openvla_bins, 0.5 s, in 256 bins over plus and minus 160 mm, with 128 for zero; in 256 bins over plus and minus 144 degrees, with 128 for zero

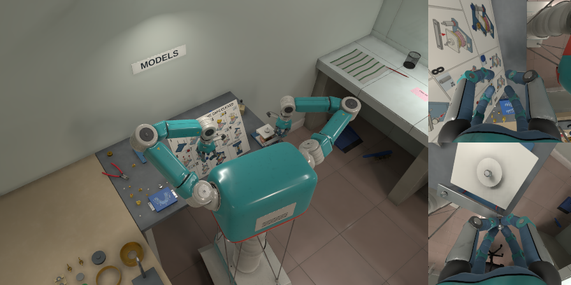R 361 -46 1851, 0 65 76, 96 -22 19, 9, tips 0 -10 121, 12 0 122, 0 12 122, -11 0 122. L -37 69 1670, -2 64 77, 94 28 -21, 30, tips 0 22 123, 21 0 123, 0 -21 123, -21 0 123. Base. Camera 1474, 2 -64 -77

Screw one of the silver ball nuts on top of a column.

129 125 124 128 118 117 31 128 103 146 161 127 159 128 163 159 95 128 158 128 128 128 128 128 128 60 128 128 128 128 128 128 128 128 128 128 128 128 128 128 128
